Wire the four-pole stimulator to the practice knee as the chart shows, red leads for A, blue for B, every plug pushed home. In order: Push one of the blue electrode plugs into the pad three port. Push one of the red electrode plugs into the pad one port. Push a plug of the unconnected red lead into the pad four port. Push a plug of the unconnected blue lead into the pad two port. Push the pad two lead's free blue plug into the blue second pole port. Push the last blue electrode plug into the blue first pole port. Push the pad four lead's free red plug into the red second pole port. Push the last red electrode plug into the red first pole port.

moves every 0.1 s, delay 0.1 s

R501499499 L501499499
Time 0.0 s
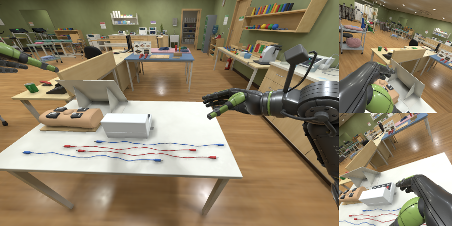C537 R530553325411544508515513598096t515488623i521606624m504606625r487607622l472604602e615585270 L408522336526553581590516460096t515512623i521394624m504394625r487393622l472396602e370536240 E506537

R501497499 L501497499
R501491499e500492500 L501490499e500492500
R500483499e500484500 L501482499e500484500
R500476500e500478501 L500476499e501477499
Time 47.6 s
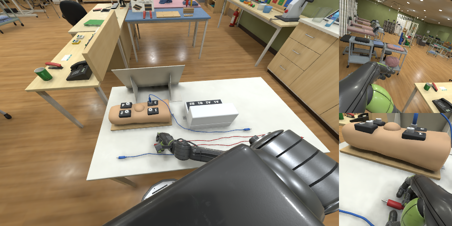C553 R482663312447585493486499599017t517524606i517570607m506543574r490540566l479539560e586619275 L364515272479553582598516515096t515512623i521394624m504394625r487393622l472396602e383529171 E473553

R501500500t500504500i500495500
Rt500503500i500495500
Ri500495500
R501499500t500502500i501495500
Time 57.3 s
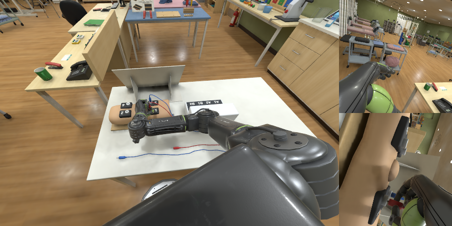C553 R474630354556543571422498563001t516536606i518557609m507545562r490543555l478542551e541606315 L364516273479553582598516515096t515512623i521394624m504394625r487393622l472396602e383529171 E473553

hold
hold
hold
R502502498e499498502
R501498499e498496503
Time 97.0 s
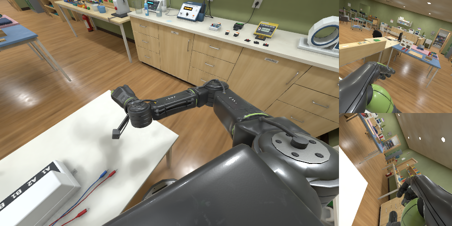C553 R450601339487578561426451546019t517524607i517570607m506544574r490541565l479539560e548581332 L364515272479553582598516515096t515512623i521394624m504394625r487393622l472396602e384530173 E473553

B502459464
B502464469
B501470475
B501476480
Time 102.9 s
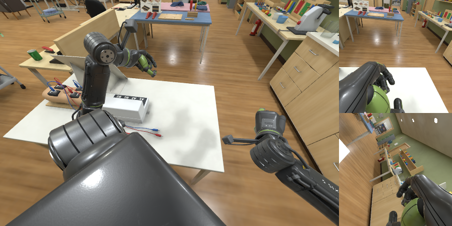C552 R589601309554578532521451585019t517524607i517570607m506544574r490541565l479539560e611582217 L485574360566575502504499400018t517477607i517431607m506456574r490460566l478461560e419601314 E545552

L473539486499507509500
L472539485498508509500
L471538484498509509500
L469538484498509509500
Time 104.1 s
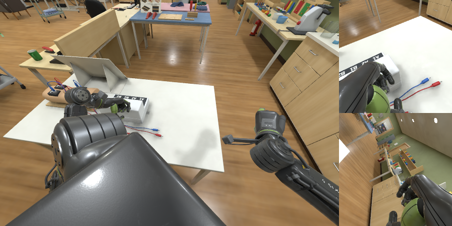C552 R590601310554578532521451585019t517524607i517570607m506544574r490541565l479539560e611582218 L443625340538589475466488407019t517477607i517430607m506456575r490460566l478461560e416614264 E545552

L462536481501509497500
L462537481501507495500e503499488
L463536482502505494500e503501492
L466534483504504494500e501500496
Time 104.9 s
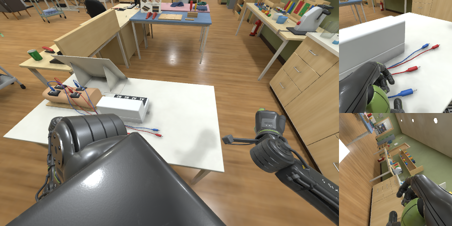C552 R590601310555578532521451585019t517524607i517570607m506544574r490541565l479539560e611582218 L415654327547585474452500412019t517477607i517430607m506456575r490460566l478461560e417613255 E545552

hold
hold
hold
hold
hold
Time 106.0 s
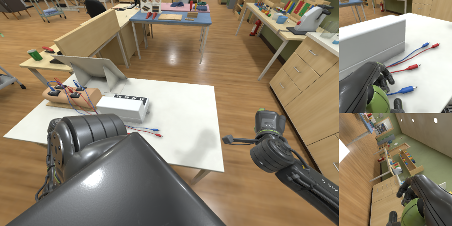C552 R590601310555578532521451585019t517524607i517570607m506544574r490541565l479539560e611582218 L415654326546585474451500413019t517477607i517430607m506456575r490460566l478461560e417613255 E545552

L517514500500503500500
L517515500500503500500
L514515499
L509513497
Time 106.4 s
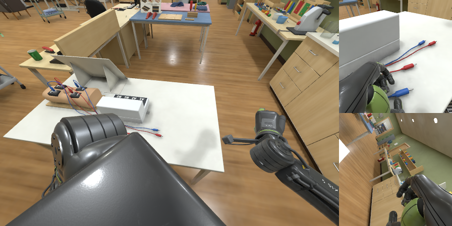C552 R590601310555578532521451585019t517524607i517570607m506544574r490541565l479539560e611582218 L421660327545585472448500415019t517477607i517430607m506456575r490460566l478461560e419615255 E545552

L506510496
L504508497
hold
L501504498t500500501
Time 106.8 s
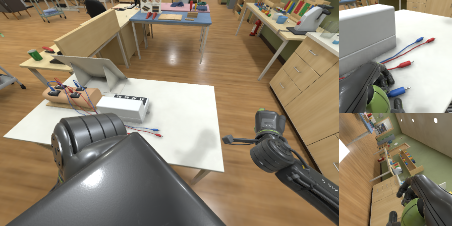C552 R590601310554578532521451585019t517524607i517570607m506544574r490541565l479539560e611582218 L423664326545585472447500415018t517477606i517430607m506456575r490460566l478461560e421617255 E545552

Lt499500501
Li499500501
Lt499495500i500504501
L501501498
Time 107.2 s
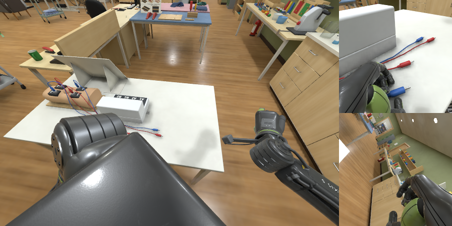C552 R589601310554578532521451585019t517524607i517570607m506544574r490541565l479539560e611582218 L423664326545585472447500415018t518476606i517430607m506456575r490460566l478461560e421617255 E545552

L501499498
Li500504501
L501499499500500500500i500505500
Lt500499500
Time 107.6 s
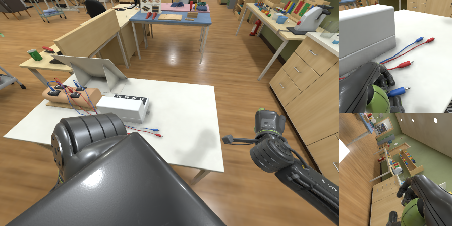C552 R590601310555578532521451585019t517524607i517570607m506544574r490541565l479539560e611582218 L423664326545585472447500415011t517471606i517435608m506456575r490460566l478461560e421616254 E545552

Lt501497500i501505500
Lt501497500i501505500
Lt500496500
Lt500497500i500505500
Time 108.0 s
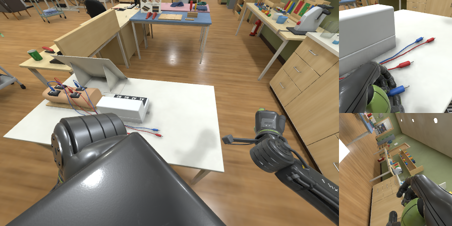C552 R590601310555578532521451585019t517524607i517570607m506544574r490541565l479539560e611582218 L423664326545585472447500415005t518469606i519441608m506456574r490460566l478461560e422617254 E545552

Lt500501500i500502500
Lt501496498i501505497m500500499r500500499l501500499
L500499499t501489495i502510494m500500497r500500497l501500497
Lt501487494i502511493
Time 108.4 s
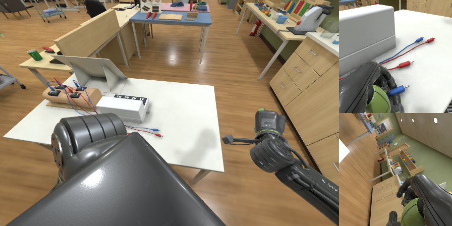C552 R590601310555578532521451585019t517524607i517570607m506544574r490541565l479539560e611582218 L423664326545585472447500415003t518468606i519443607m506456574r490460566l479461559e421617254 E545552

Lt500492497i501508497m500500497r500500497l501500497
Lt501495498i501506498m500500497r500500497l501500497
Lm500500497
Lt501494497i501507496m500500497r500500497l500500498
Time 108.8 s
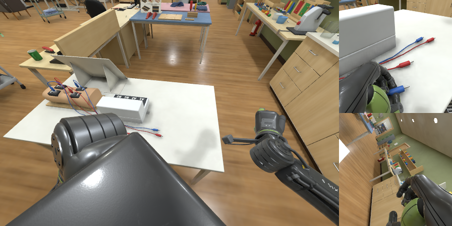C552 R590601310555578532521451585019t517524607i517570607m506544574r490541565l479539560e611582218 L423664326545585472447500415001t518466606i518443608m506456570r490460562l479461555e422616254 E545552

L501497499t501493497i502508496m500500497r500500497l500500498
L501495500m500500497l500500498
L500491500m500500497r500499497l500499498
L500487499
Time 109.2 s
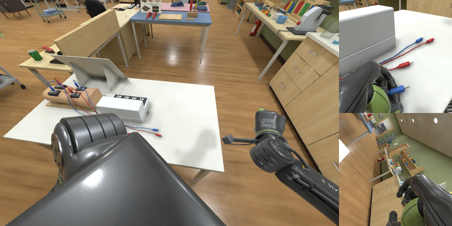C552 R590601310555578532521451585019t517524607i517570607m506544574r490541565l479539560e611582218 L424663326545585472447500415001t518466606i519443608m506456566r490460559l479461553e421616254 E545552

L500481499m500499498l500499499
L501476500500500501500
L502473501503499505500m500499498r499499499l500499499
L503471504507497510500
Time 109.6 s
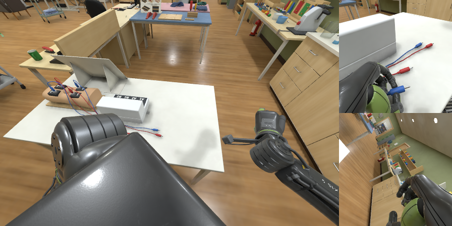C552 R590601310555578532521451585019t517524607i517570607m506544574r490541565l479539560e611582218 L424654326544586473447500415002t518466606i520443608m506455564r490459557l478459552e420614252 E545552

L503466510510494515500e506500487
L503460516512492518500r500498499e505501491
L502459521513491518500t501492496i500509495e502500497
L499460524513491518500t501493497i500508496e499500503
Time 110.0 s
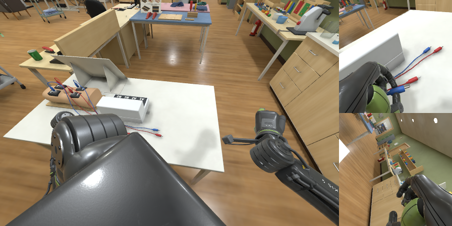C552 R590601310555578532521451585019t517524607i517570607m506544574r490541565l479539560e611582218 L424641331527595488454502411002t518466606i520443608m506455562r490458556l478459551e421614248 E545552

L496463527512489518500e497501510
L493467530511487517500e496503516
L491470532511486517500t501492496i502509495
L490473533510485517500t501490495i502510494
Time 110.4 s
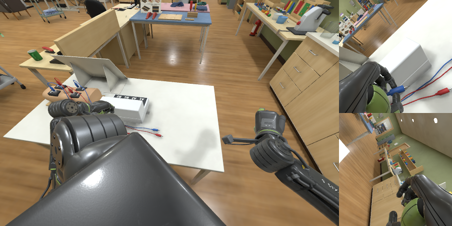C552 R590601310555578532521451585019t517524607i517570607m506544574r490541565l479539560e611582218 L420624345498600510471509405002t518466606i518443608m506455562r490457556l478459551e419615254 E545552

L489477535508484516500t502489494i503512493
L487481536506482516500t502487493i503513492
L486486537504481516500t502486492i503515491
L486490538502480515500t502484492i504516490
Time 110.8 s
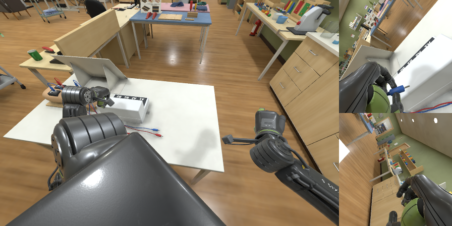C552 R590601310555578532521451585019t517524607i517570607m506544574r490541565l479539560e611582218 L414615361471594516493515401001t518466606i518443608m506455562r490457556l478459551e417615270 E545552

L487495537499479515500
L489499535496478515500
L492504533493478515500t502484491
L494508531491479514500
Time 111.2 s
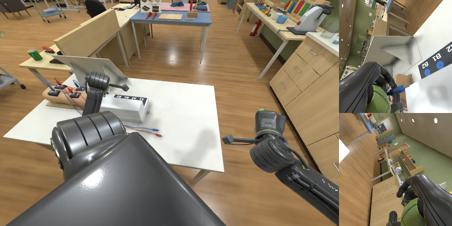C552 R590601310555578532521451585019t517524607i517570607m506544574r490541565l479539560e611582217 L408613376449586501521513403001t518466606i518444608m506455562r490457556l478459551e417611293 E545552

L496511529490480514500
L498514526488481515500
L501518522487481515500
L504520519487483514500
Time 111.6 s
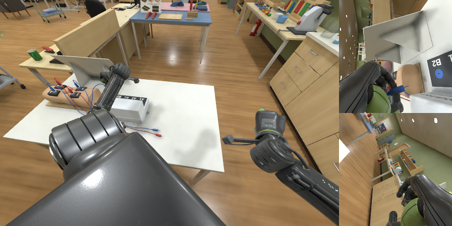C552 R590601309554578532521451585019t517524607i517570607m506544574r490541565l479539560e611582217 L406619388436571469548505412001t518465606i518444608m506455562r490457556l478459551e423604314 E545552

L506520515486485514500
L507520511487487513500
L505516506490490510500
L503511502493494507500
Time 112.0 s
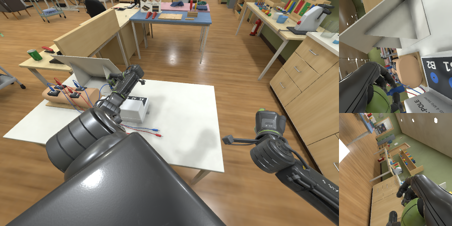C552 R590601309554578532521451585019t517524607i517570607m506544574r490541565l479539560e611582217 L408627393435549442566500425001t518465606i518444608m506455562r490457556l478459551e439599329 E545552

L502506499t502486493i503514491
Lt501491496i502510494l500499500
Lt501494497i502507496
L500498498500500500500
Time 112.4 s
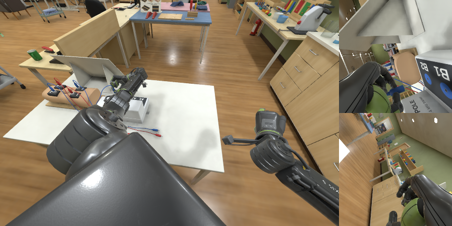C552 R589601309554578532521451585019t517524607i517570607m506544574r490541565l479539560e611582217 L408629393435543438569500428001t518466606i518443608m506455562r490457556l478458551e442598331 E545552

hold
Li501508495
L500500499
L498506498
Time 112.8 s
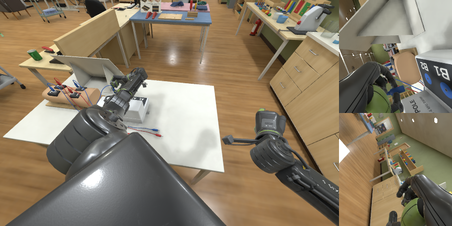C552 R589601309554578532521451585019t517524607i517570607m506544574r490541565l479539560e611582217 L408629393435543437569500428002t518466606i520443608m506455562r490457556l478458551e442598331 E545552

L497512497
L496514497500500501500
L497513498
L498512498
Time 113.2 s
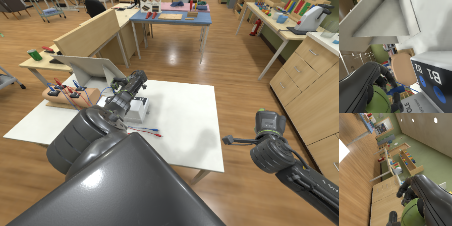C552 R589601309554578532521451585019t517524607i517570607m506544574r490541565l479539560e611582217 L407635393434542437569501428002t518466606i520443608m506455562r490457556l478458551e444599331 E545552

L499510498
L499505498
L500501498
hold
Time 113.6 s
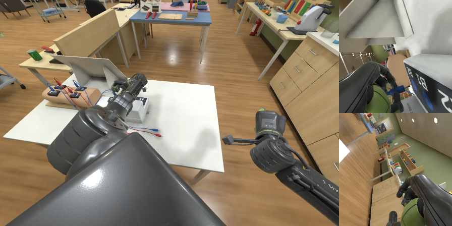C552 R589601309554578532521451585019t517524607i517570607m506544574r490541565l479539560e611582217 L406639393434542437569501428002t518466606i520443608m506455562r490457556l478458551e446599331 E545552

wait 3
L499498498
hold
hold
L500498498
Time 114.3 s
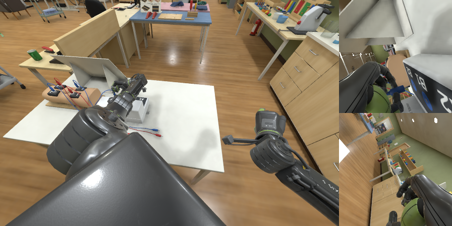C552 R589601309554578532521451585019t517524607i517570607m506544574r490541565l479539560e611582217 L406639393434542437569501428002t518466606i520443608m506455562r490457556l478458551e446599331 E545552

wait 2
L500499497
L499501497
L499503498
L500503498
L501502498
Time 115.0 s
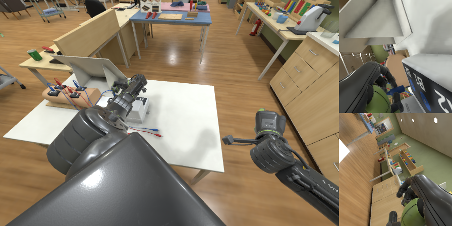C552 R589601309554578532521451585019t517524607i517570607m506544574r490541565l479539560e611582217 L406640392434542437569501428002t518466606i520443608m506455562r490457556l478458551e446600331 E545552

L501502498
L500501499
L500501499
L500500498
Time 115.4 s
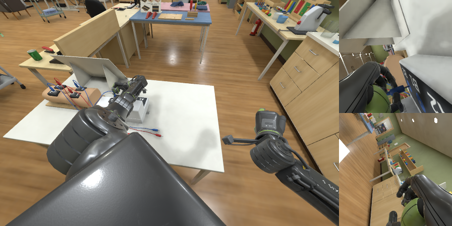C552 R589601309554578532521451585019t517524607i517570607m506544574r490541565l479539560e611582217 L406642392434542437569501428002t518466606i520443608m506455562r490457556l478458551e447600331 E545552

hold
hold
hold
L500500498t502491496i501511494
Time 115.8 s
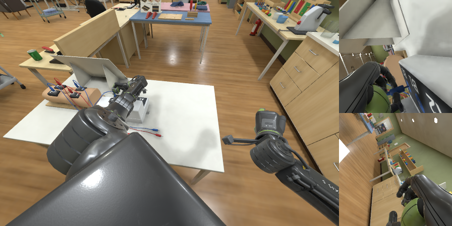C552 R589601309554578532521451585019t517524607i517570607m506544574r490541565l479539560e611582217 L406642392434542437569501428002t518466606i520443608m506455562r490457556l478458551e447600331 E545552

L500500497t502489495i501513493
L500502497t503487493i503515491
L500504497t502484492i502517489
L502506497t502482490i501519486
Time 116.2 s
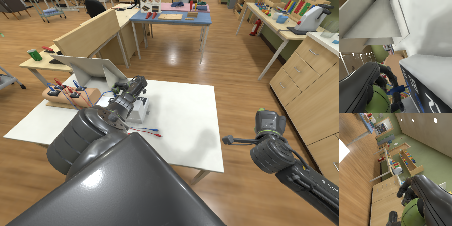C552 R589601309554578532521451585019t517524607i517570607m506544574r490541565l479539560e611582217 L406642392434542437569501428001t519465606i522443609m506455562r490457556l478458551e447600331 E545552

L502505497t503480488i504520485
L502504498t504478487i505521484
L501504498
L501504497
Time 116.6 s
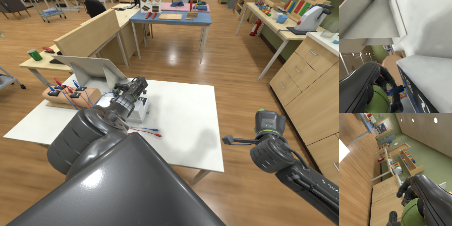C552 R589601310554578532521451585019t517524607i517570607m506544574r490541565l479539560e611582218 L406644392434542437569501428001t518465605i518443608m506455562r490457556l478458551e448600332 E545552

hold
hold
L501505498
L501506498
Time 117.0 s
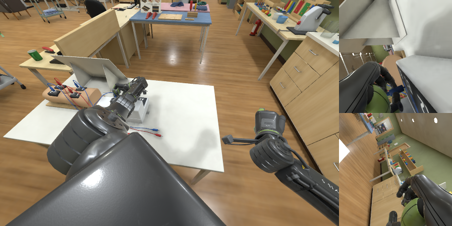C552 R589601310554578532521451585019t517524607i517570607m506544574r490541565l479539560e611582218 L406644392434542438569501428001t518465605i518443608m506455562r490457556l478458551e448600332 E545552

L502506498
L502507498
L502507497
L502508497
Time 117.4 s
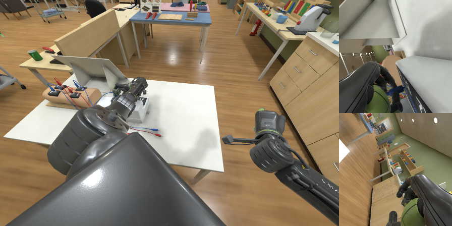C552 R589601310554578532521451585019t517524607i517570607m506544574r490541565l479539560e611582218 L406645393434542438569501428001t517465605i518443608m506455562r490457556l478458551e449600333 E545552

hold
hold
L500500498
L499497499
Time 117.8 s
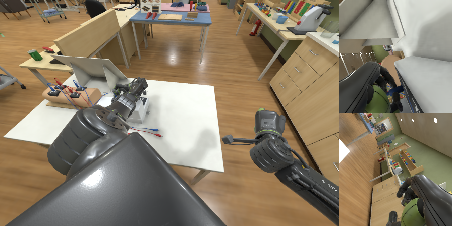C552 R589601310554578532521451585019t517524607i517570607m506544574r490541565l479539560e611582218 L406645392434542438569501428001t517465605i518443608m506455562r490457556l478458551e449599333 E545552

L499496500
hold
L500499499
L501502498
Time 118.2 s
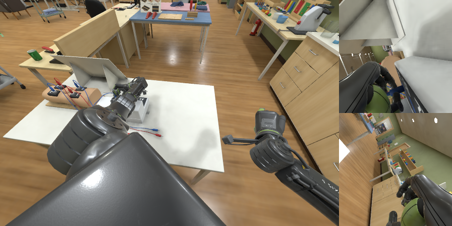C552 R589601309554578532521451585019t517524607i517570607m506544574r490541565l479539560e611582217 L406645392435542437569500428001t518465606i519444608m506455562r490457556l478458551e448600332 E545552

L501504498
L502505498
hold
hold
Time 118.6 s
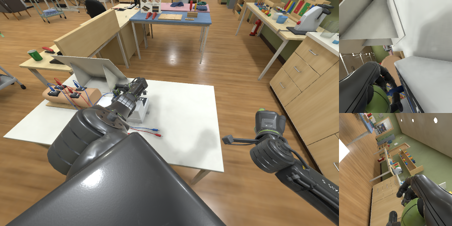C552 R589601310554578532521451585019t517524607i517570607m506544574r490541565l479539560e611582218 L406645393434542437569501428001t517465606i518443608m506455562r490457556l478458551e449599333 E545552

L501503498t503488494i503512493
L501502498t501500500i500501500
L501500498t500502500i500498500
L501498498t500504500i500496500
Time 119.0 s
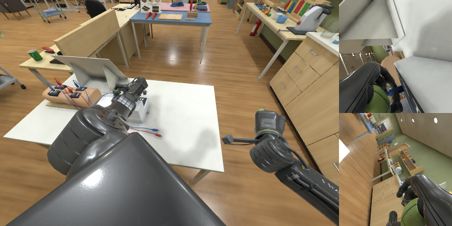C552 R589601310554578532521451585019t517524607i517570607m506544574r490541565l479539560e611582218 L406645393434542438569501428002t517466606i518442609m506455562r490457556l478458551e449600333 E545552

L501496498t500510500i499489499m500501503r500501502l500501501
L503493500500500501500t499512502i498487499m500501507r500504504l501502505
L506488503t500507501i499491499m500502507r500501505l500501503
L510485506501500499500t500502500i500498500m500501507r500501503l501502505
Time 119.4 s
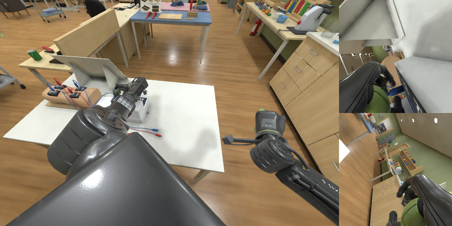C552 R589601309555578532521451585019t517524607i517570607m506544574r490541565l479539560e611582217 L407644392434542437569501428016t517475606i517432608m506456566r490458558l478459552e449599332 E545552

L517490507503501495500t500499499i500501500m500500505r500499505l500500503
L525497505506503490500l500500502
L535500503508505484500m500499502l500500502
L542499502509507481500r500500502
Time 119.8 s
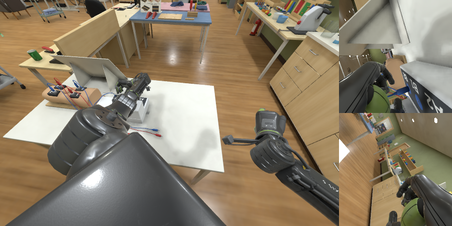C552 R589601309554578532521451585019t517524607i517570607m506544574r490541565l479539560e611582217 L416642396437553442567498426018t517477606i517430608m506457573r490459564l478460557e449601330 E545552

L545497499508508481500
L545496496507510482500r500501501l501500501
L543495492506512483500r500501501
L542494488506513483500
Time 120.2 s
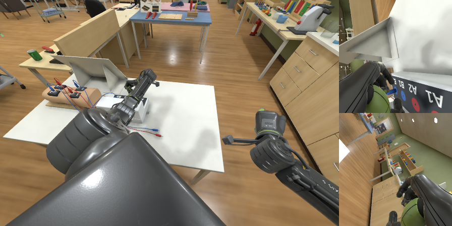C552 R589601309554578532521451585019t517524607i517570607m506544574r490541565l479539560e611582217 L436642397448574458554491416018t517476606i517430608m506456574r490459565l478460559e447609323 E545552

L540493484505514485500l500501501
L537493481505514486500
L535494478505515487500
L533495475505515487500
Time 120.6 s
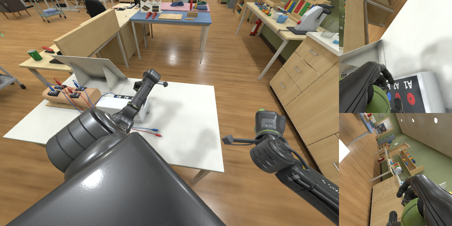C552 R589601309554578532521451585019t517524607i517570607m506544574r490541565l479539560e611582217 L454640391459588475532488406018t517476606i517430608m506456574r490460566l478461560e446616313 E545552

L530496473504515488500e492513475
L527497473504514489500e491511475
L525498472504514489500
L523499470504513488500
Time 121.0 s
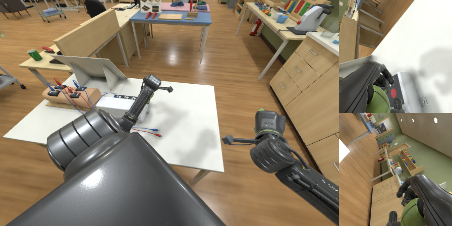C552 R589601309554578532521451585019t517524607i517570607m506544574r490541565l479539560e611582217 L466639381469594488510491401018t517476606i517430608m506456574r490460566l478461560e443620305 E545552

L520500470504512488500
L518501470503511488500
L516502470503511488500
L514504470502510488500
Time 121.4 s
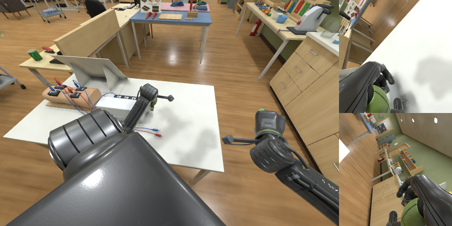C552 R589601310554578532521451585019t517524607i517570607m506544574r490541565l479539560e611582218 L476640369485599499490497401018t517476606i517430608m506456574r490460566l478461560e439625291 E545552

L511506471501508487500
L508507471501506486500
L505508472500504486500
L502510473499503486500e482491464
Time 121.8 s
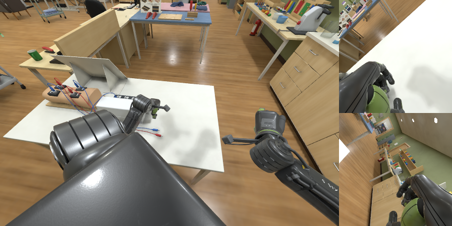C552 R589601310554578532521451585019t517524607i517570607m506544574r490541565l479539560e611582218 L482642357504600502478503403018t517476606i517430608m506456574r490460566l478461560e435626274 E545552

L497511474498501486500e473485467
L492512475496499485500e470481468
L487513477496496485500e469476470
L482513479496493485500e468472471
